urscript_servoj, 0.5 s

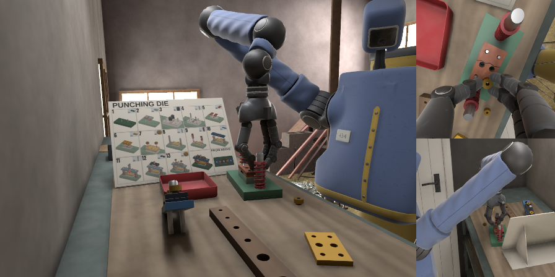R joints 134 22 -109 124 -65 33 10, 557 -1 92, 0 1 -100, -100 -4 0, 10, tips 0 -17 175, 15 17 177, -15 15 177. Torso joints 457. Camera 1019 637 281, -43 -89 -15, -90 44 -3
servoj([2.3425, 0.3914, -1.9048, 2.1696, -1.1376, 0.5723, 0.1696])
rq_move(238)
set_thumb([0.000, -0.017, 0.175])
set_index([0.015, 0.017, 0.177])
set_middle([-0.015, 0.015, 0.177])
set_torso([0.457])

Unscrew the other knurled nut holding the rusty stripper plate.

servoj([2.3498, 0.3911, -1.9067, 2.1686, -1.1335, 0.5757, -0.0114])
rq_move(224)
set_thumb([0.000, -0.021, 0.176])
set_index([0.015, 0.021, 0.178])
set_middle([-0.015, 0.020, 0.177])
set_torso([0.456])
